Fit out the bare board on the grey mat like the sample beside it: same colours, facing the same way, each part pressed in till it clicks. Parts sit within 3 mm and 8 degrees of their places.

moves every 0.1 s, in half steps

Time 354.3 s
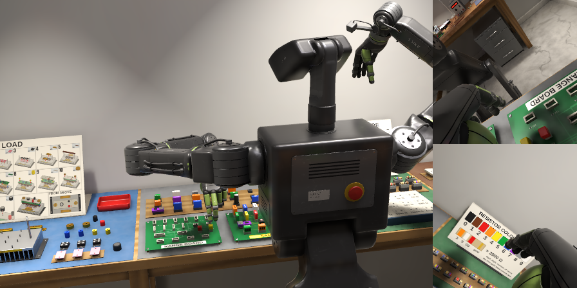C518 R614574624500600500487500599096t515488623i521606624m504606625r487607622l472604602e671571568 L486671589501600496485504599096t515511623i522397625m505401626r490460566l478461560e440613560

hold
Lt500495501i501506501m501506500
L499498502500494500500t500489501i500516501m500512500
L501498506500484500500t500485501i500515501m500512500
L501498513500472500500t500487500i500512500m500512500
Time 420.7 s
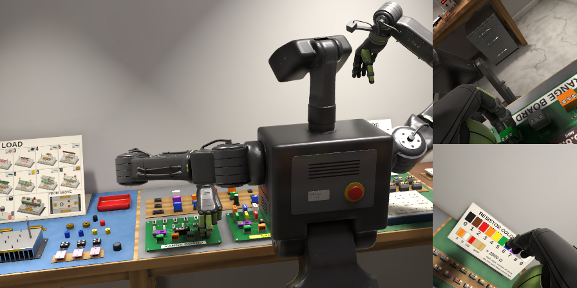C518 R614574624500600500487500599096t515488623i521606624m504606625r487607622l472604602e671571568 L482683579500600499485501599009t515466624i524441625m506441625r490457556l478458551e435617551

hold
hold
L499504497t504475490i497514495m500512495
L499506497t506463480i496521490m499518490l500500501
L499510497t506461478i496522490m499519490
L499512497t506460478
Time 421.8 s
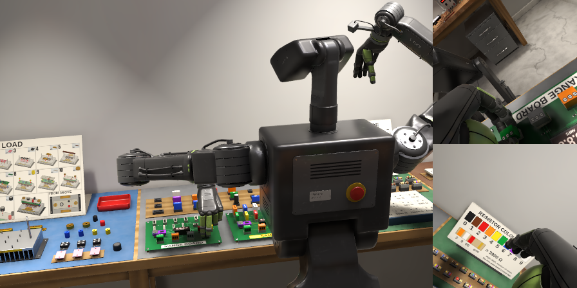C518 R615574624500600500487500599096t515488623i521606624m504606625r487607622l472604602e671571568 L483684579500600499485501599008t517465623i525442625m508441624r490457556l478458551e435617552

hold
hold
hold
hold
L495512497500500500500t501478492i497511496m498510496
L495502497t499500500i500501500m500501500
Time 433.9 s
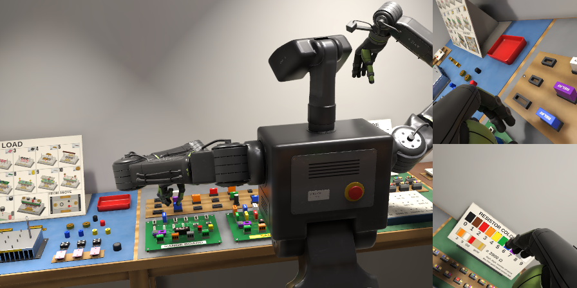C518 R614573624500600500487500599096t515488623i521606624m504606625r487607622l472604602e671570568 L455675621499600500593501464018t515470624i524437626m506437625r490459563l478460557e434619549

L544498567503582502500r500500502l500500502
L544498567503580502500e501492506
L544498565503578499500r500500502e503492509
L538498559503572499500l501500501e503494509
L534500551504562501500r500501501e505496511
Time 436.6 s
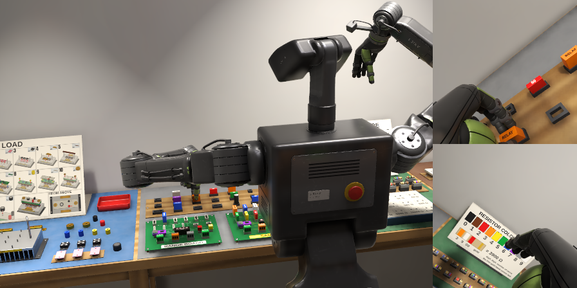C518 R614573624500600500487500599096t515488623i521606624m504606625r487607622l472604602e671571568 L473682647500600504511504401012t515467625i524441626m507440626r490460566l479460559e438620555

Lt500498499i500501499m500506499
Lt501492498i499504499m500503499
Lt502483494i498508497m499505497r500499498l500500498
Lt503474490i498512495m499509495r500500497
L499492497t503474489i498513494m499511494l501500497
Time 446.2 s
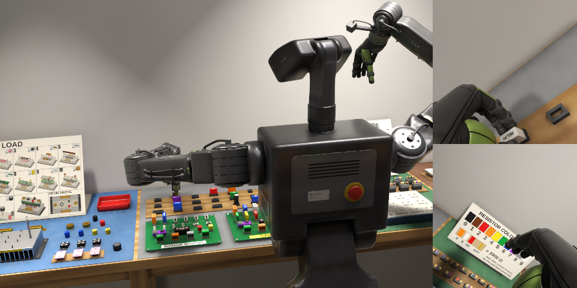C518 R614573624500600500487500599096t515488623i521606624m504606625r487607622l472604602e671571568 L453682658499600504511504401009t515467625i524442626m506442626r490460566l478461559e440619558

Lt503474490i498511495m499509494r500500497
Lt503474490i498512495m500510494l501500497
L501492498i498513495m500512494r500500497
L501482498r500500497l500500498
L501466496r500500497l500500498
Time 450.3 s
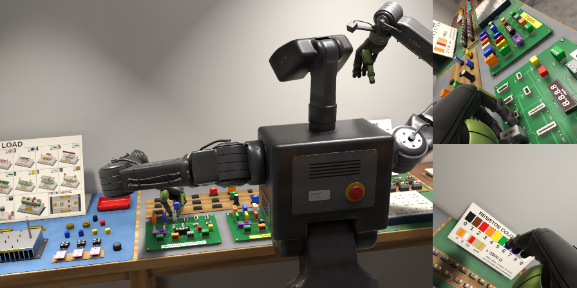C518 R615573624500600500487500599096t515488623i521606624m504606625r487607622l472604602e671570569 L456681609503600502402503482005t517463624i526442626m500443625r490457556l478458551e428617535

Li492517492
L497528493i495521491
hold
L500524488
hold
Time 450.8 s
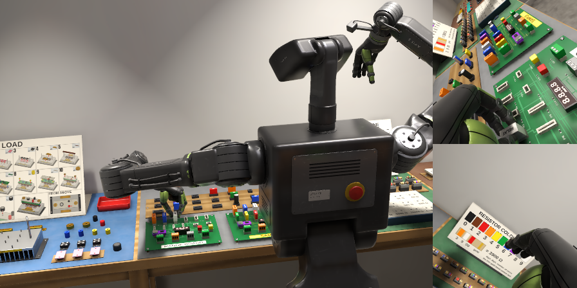C518 R614574624500600500487500599096t515488623i521606624m504606625r487607622l472604602e671570569 L455682609503600501402503482006t518462623i526441626m503440626r490457556l478458551e428618536

hold
L501512491t501474488i495516494m502516492
L503502492499500502500t500491497i498506498m501505498
L504498493t500501500i500499500m500499500
L504492493t500503500i501497500m499497500
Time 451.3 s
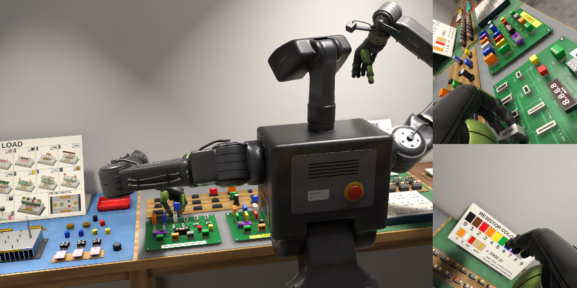C518 R614574624500600500487500599096t515488623i521606624m504606625r487607622l472604602e671571568 L456681609503600501402503482010t517464624i525440626m503438627r490457556l478458551e428618535

L503490495t501504500i501495500m499496500
L504486498
L508476506501496498500m500499500
L518470517501486498500t499501500i499499500m501501500r500501502l500501501
L537476539502468497500m502501499r500500503l500500502
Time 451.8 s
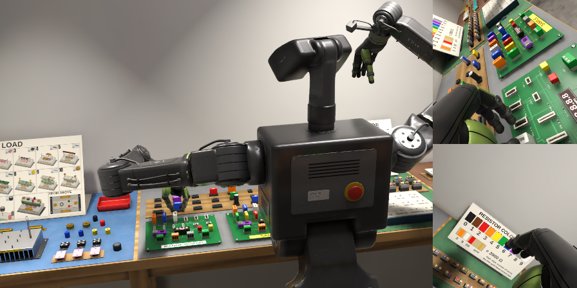C518 R614573624500600500487500599096t515488623i521606624m504606625r487607622l472604602e671570568 L459676612504600501403504474017t518468624i526435626m503436626r490458557l478459551e428616535

L557486562502450497500t498502500i498500499m503501499r500501504l500501503
L574494580503438495500t498502500i499501499r500501502l501502506
L581498587503430495500m502500500r500503504e514502538
L576498581505434496500r500502504l500500503
L567496573508442496500t499500501l500500502
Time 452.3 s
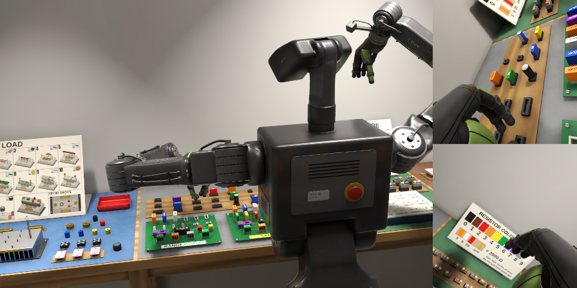C518 R614574624500600500487500599096t515488623i521606624m504606625r487607622l472604602e671571568 L476675631506600506430508429018t516470624i524436625m506437626r490460563l479461557e431617543

L564498566508444496500i499501500r500500502l500500502
L564498566507444497500r500500502e536526555
L565496569507444500500e550552559
L565498569507444500500r500499501e562554565
L565498572508442498500r500499501
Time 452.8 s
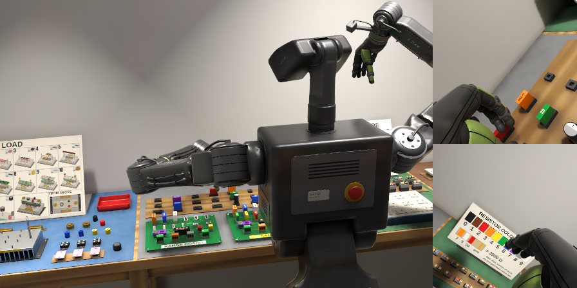C518 R614573624500600500487500599096t515488623i521606624m504606625r487607622l472604602e671571568 L496675652503599514478514403018t515470625i523437625m506437626r490460565l478461559e442625558

L560498566507446500500
L550500552506454502500
L536500536506466502500
L523502523504478501500
L509502511502488501500
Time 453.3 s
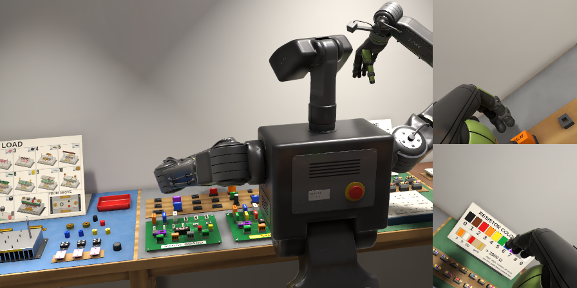C518 R615574624500600500487500599096t515488623i521606624m504606625r487607622l472604602e671570568 L507675664498598518510518402018t515470625i523437625m506437626r490460566l478461559e459632572

hold
L499498497
L499498497
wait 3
L498500499
hold
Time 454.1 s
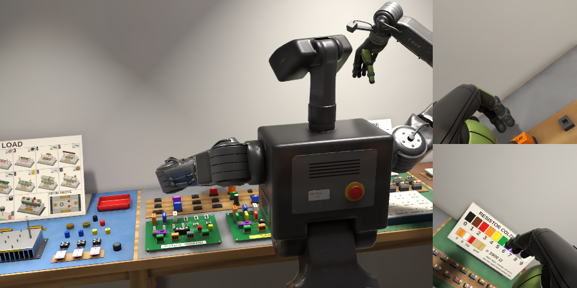C518 R614574624500600500487500599096t515488623i521606624m504606625r487607622l472604602e671571568 L507676665497598518511518402018t515470625i523437625m506437626r490460566l478461559e460632572

hold
hold
L499506497
L501516496
L499522497
L498522499
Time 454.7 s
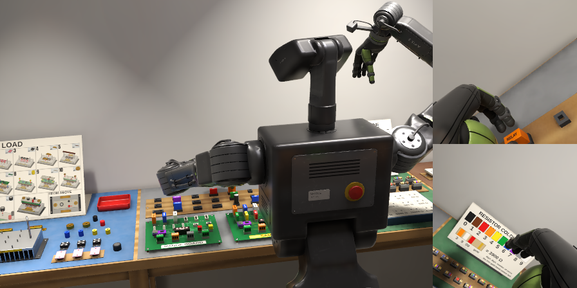C518 R614574624500600500487500599096t515488623i521606624m504606625r487607622l472604602e671571568 L507680664498598518511518402018t515470625i523437625m506437626r490460566l478461559e461634572

L498516499
L499510497
L498504496
hold
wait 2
Lt500494500i500505500m500506500
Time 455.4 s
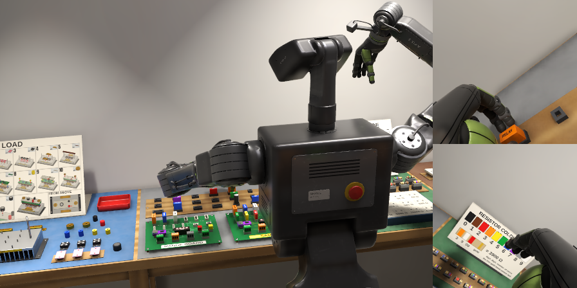C518 R614574624500600500487500599096t515488623i521606624m504606625r487607622l472604602e671571568 L507682664498598518511518402018t515470625i523437625m506437626r490460566l478461559e461635572

hold
Lt500494500i500505500m500506500
Lt500497499i500501500m500502499
Lt501488496i499504498m500505497r500500499l501500499
Lt502479492i499509496m499509495r500500497l501500497
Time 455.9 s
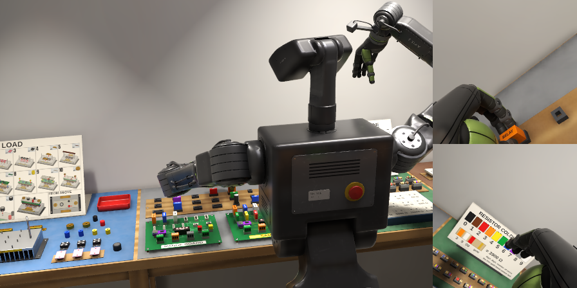C518 R614574624500600500487500599096t515488623i521606624m504606625r487607622l472604602e671571568 L507682664498598518511518402010t515466625i523441626m506441626r490460566l479461559e461635572

Lt502474489i498512495m499512494
Lt502476490r500500497l501500497
L499492497r500500497l501500498
L499482497l500500498
L498466496r500500497l500500498
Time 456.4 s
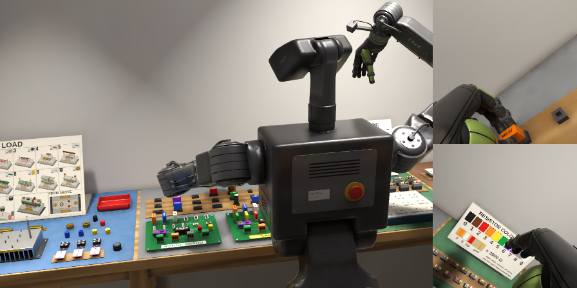C518 R614574624500600500487500599096t515488623i521606624m504606625r487607622l472604602e671571568 L507681664497598518511518402007t515464624i523441625m506442625r491460561l479461555e461635572

L494450491501496498500e488474507
L480448472501478498500r500499497l500499498e484480499
L460460445500456500500
L444478422498436499500
L433492408498424499500r499499498l500499499
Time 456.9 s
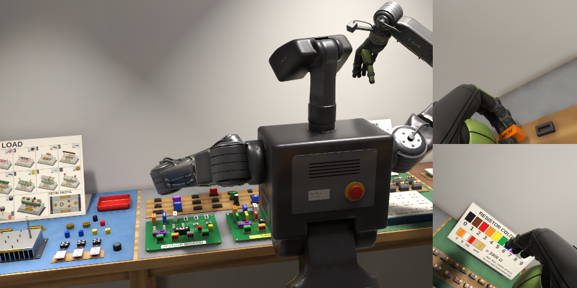C518 R614574624500600500487500599096t515488623i521606624m504606625r487607622l472604602e671570568 L499670654493598517540518410007t515464624i523441625m506442625r491459558l479460553e456632569

L428498402498420499500
L426500401498418499500e491516485
L436500412497426501500e493510488
L451500432497442501500r500498499l500499499e481462504
L461500446497454501500e469408518
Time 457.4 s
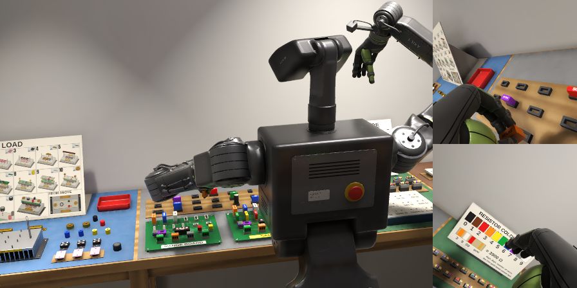C518 R614573624500600500487500599096t515488623i521606624m504606625r487607622l472604602e671571568 L482670631486599509587517454007t515464624i523441625m506442625r490458556l478459551e452633566

L458498448497456501500e471392519
L451498439498448499500e476400511
L445500430498442499500e482416502
L449506435498446499500e484444495
L460514448498456499500e490472493
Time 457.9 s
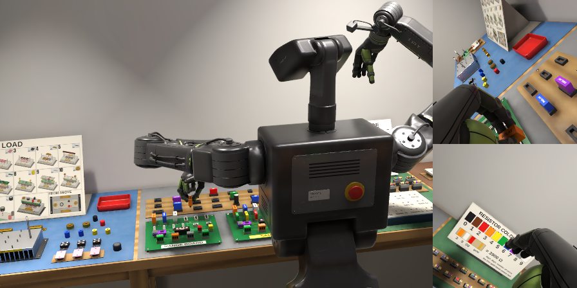C518 R614573624500600500487500599096t515488623i521606624m504606625r487607622l472604602e671570568 L470671616484599501599516495007t515464624i523441625m506442625r490457556l478458551e445609567

L474522466497472501500e497490498
L488520482497486501500e504492505
L497514493
L499504497500498500500
hold
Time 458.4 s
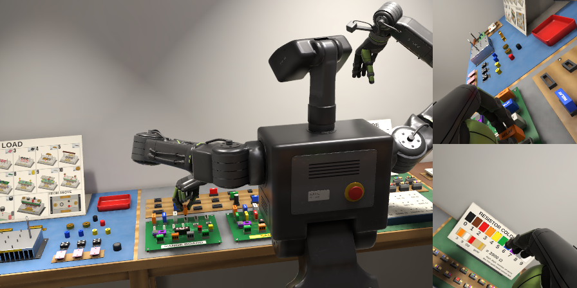C518 R614574624500600500487500599096t515488623i521606624m504606625r487607622l472604602e671571568 L465676610484599497598517513007t515464624i523441625m506442625r490457556l478458551e445607567

hold
L499506497499504497500
L499514497497506493500e500496500
L499514497e502490504
L498510499e504490505
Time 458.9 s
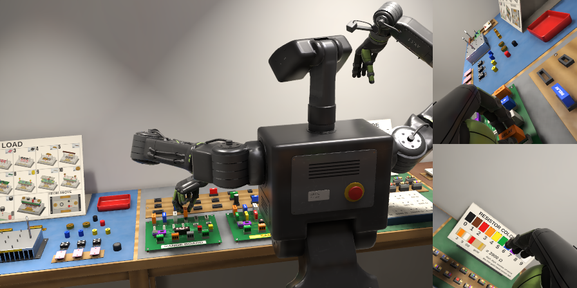C518 R614574624500600500487500599096t515488623i521606624m504606625r487607622l472604602e671571568 L465678609487599496598514511007t515464624i523441625m506442625r490457556l478458551e445606567

L499510497
L499508497
L499512497498500499500
L499514497
L498514496
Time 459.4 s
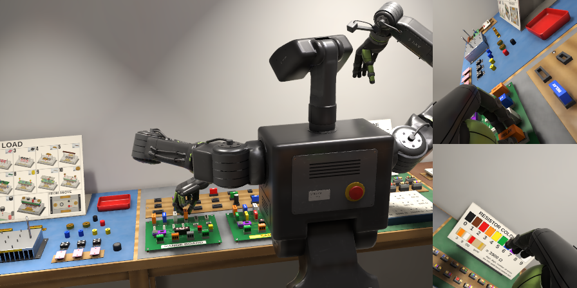C518 R615573624500600500487500599096t515488623i521606624m504606625r487607622l472604602e671571568 L465680610487599496598514511007t515464624i523441625m506442625r490457556l478458551e445607567

hold
hold
L499514494t503467484i497517493m499516492
L499516494t504465482i497518492m499517491
L497520493
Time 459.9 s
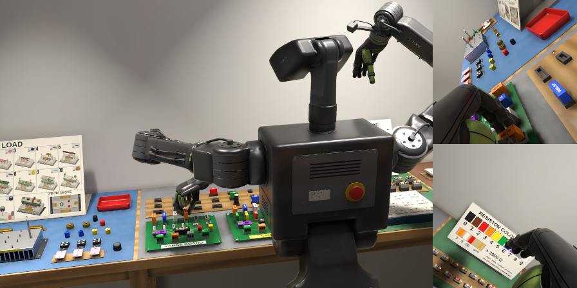C518 R615574624500600500487500599096t515488623i521606624m504606625r487607622l472604602e671571568 L465680610487599496598514511006t515463624i523441625m504442625r490457556l478458551e445607567

L497524493
L497526493497500498500t505464482i498517493
L498530492
L497530491t506464481i497517493
hold
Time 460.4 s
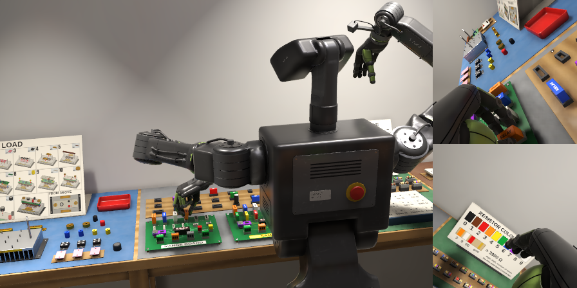C518 R615574624500600500487500599096t515488623i521606624m504606625r487607622l472604602e671570569 L466681610487599496599514511006t514464624i524443624m502443624r490457556l478458551e445607567

hold
hold
hold
L497512493498500499500t504472488i498513496m503514494
L497502493t501490497i499505499m501505499
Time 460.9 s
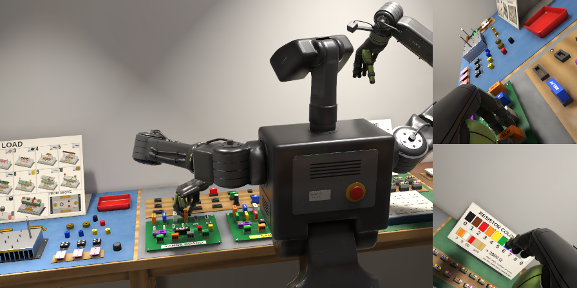C518 R615574624500600500487500599096t515488623i521606624m504606625r487607622l472604602e671570569 L465682610487599496599513510007t514464624i523442625m504442625r490457556l478458551e445608567

L497496493500500500500t500501500i500499500m499499500
L498492496t500503499i500497499m498497499
L499490494t500502499i500496499m499497499
L499486497m499498500
L498478503500506500500i500501500m500501500
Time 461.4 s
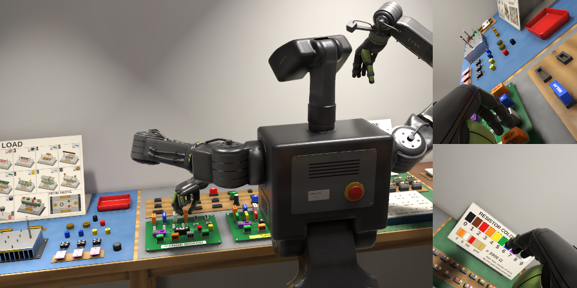C518 R614573624500600500487500599096t515488623i521606624m504606625r487607622l472604602e671571568 L465680609487599496599513510015t514468624i523438624m502439624r490457556l478458551e444607566

L495472511500516500500
L492478523501534498500t500502500i500501500m501501500r500501501l500501501
L487488537502550497500t500502501i500499501m502498501r500501502e482476481
L483492548501564496500t501502501i500498501m502497501r500502506l500501504e477476473
L481494554501574496500m502497501r500501504l501503505e473484465
